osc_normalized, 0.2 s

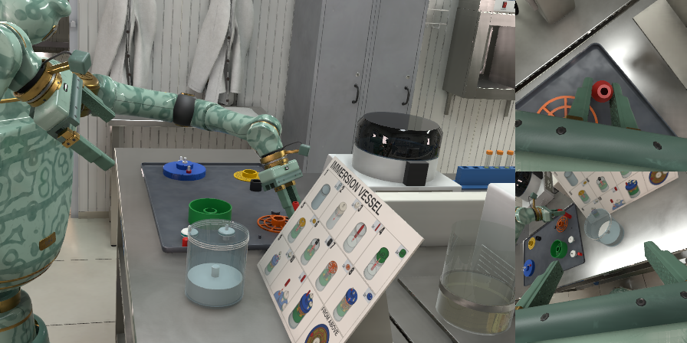R 419 -226 1241, 48 59 -65, 44 -80 -40, 110. L 634 322 954, 51 -18 -84, -35 -94 -1, 24. Base. Camera 900 -1082 1522, -24 92 -31, 96 28 9

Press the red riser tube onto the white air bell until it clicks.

[0.000, 0.000, 0.000, 0.000, 0.000, 0.000, -1.00, 0.002, -0.003, 0.009, 0.000, 0.000, 0.000, 1.00, 0.000, 0.000, 0.000]
